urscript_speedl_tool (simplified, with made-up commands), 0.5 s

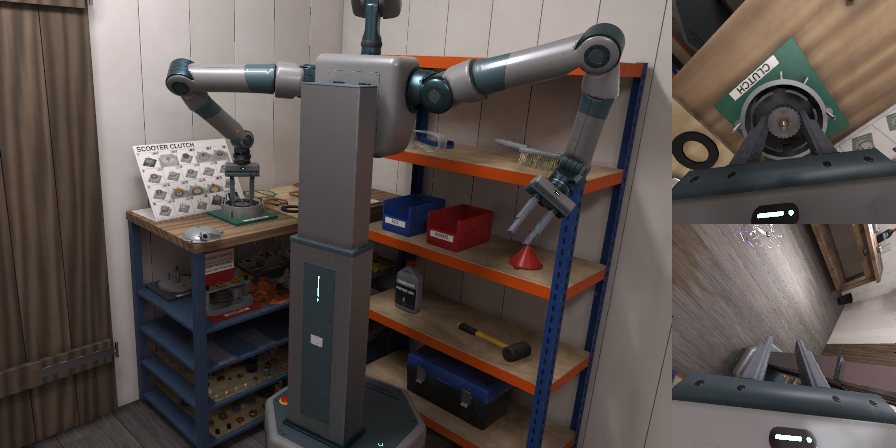R 523 443 1487, -61 71 -35, -78 -60 16, 42. L -344 563 2155, 0 100 0, -97 0 -24, 58. Base. Camera 1470, 1 28 96, 100 -4 0

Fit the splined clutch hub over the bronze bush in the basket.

right: speedl(in_tool([0.000, -0.001, 0.000, 0.00, 0.00, 0.00]), a=5)
right: rq_move(170)
left: speedl(in_tool([0.002, 0.000, 0.003, 0.00, 0.00, 0.00]), a=5)
left: rq_move(110)
set_base([0.000, 0.000, 0.000])
